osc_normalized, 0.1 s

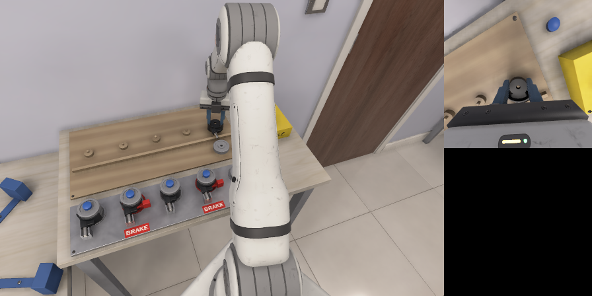R 507 -386 914, 0 0 -100, -76 -65 0, 36. Base. Camera 50 155 1594, 39 -52 -76, -74 -66 6

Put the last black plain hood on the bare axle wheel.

[-0.019, 0.006, 0.062, 0.000, 0.000, 0.000, 0.54, 0.000, 0.000, 0.000]
